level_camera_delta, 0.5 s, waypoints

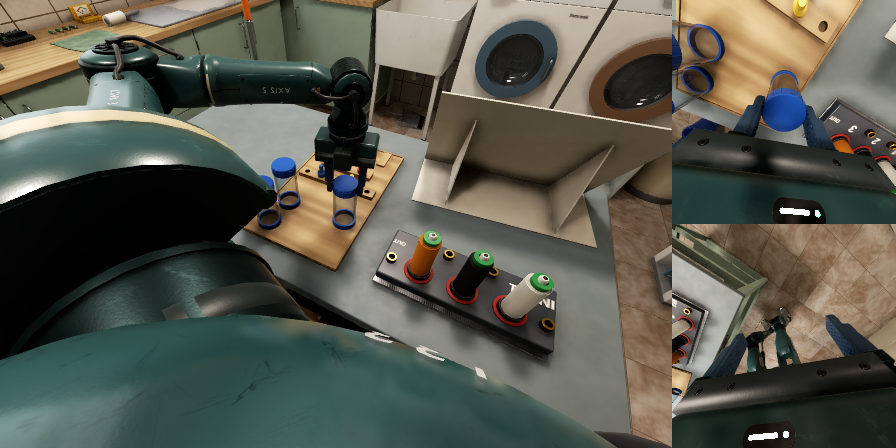R 444 226 -140, 2 100 0, 31 -1 -95, 110. L 19 398 445, -1 100 0, 98 1 -22, 53. Base. Head 50 49. Camera 521, 0 76 65, 100 0 0

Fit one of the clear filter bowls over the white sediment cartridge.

R500500500 L547427482500446500492 E499500
